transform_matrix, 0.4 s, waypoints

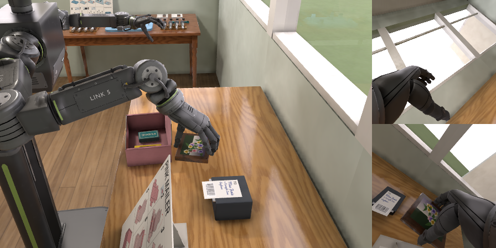R 515 -488 1113, 0 0 -100, 95 -30 0, 72, tips 13 -5 105, 18 80 106, 4 80 105, -10 80 102, -23 77 91. L 482 421 1113, 61 -48 -63, -58 27 -77, 73, tips 12 3 105, 18 -82 105, 3 -82 105, -10 -82 102, -23 -82 89. Base. Camera 410 -1111 1567, 11 84 -53, 99 -14 -1
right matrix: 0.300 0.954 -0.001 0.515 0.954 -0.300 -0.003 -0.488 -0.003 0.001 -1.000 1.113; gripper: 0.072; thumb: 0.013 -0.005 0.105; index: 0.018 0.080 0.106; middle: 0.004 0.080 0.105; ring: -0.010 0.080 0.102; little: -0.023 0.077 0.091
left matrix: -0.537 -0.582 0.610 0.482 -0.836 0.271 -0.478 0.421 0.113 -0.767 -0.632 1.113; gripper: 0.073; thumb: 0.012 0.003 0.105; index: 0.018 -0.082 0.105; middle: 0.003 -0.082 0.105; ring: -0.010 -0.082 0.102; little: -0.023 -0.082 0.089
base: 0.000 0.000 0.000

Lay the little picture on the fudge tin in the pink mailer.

right matrix: 0.011 1.000 0.001 0.464 1.000 -0.011 -0.003 -0.330 -0.003 0.001 -1.000 1.120; gripper: 0.057; thumb: 0.012 0.012 0.107; index: 0.017 0.070 0.107; middle: 0.004 0.074 0.105; ring: -0.011 0.076 0.103
left matrix: -0.538 -0.581 0.611 0.481 -0.836 0.270 -0.478 0.422 0.113 -0.768 -0.631 1.113; thumb: 0.012 0.004 0.105
